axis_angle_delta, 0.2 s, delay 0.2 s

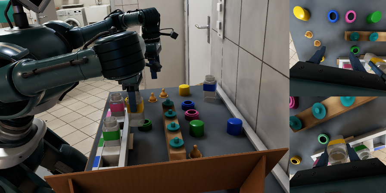R 341 -10 143, 0 -1 -100, -14 -99 1, 51. L 422 175 190, 6 -2 -100, -21 -98 0, 75. Base. Camera 398 -808 509, -3 92 -39, 100 -1 -8

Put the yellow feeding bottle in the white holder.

right position: -7.4 2.0 -0.1; rotation: 0.02 0.01 1.00 7.8; gripper: 4.8
left position: 9.1 3.5 -0.1; rotation: -0.07 -0.38 -0.92 5.6
base: 0.0 0.0 0.0
